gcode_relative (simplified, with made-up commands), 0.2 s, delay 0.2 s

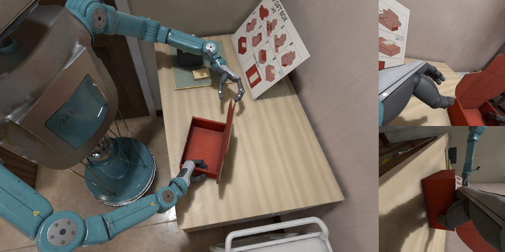R 554 42 856, 61 35 -71, -36 92 15, 3, tips 11 40 122, 20 58 124, 3 58 124. L 530 353 949, 26 -90 -34, -96 -27 0, 47, tips 15 -16 125, 21 -78 125, 4 -78 125. Base. Camera 596 -182 1704, -19 41 -89, 91 42 1

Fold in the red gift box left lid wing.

T1 G91 G1 X0.0 Y0.0 Z0.0 A0.0 B0.0 C0.0 S0.1
T2 G91 G1 X2.4 Y-27.4 Z-3.0 A-0.2 B0.3 C4.0 S47.8
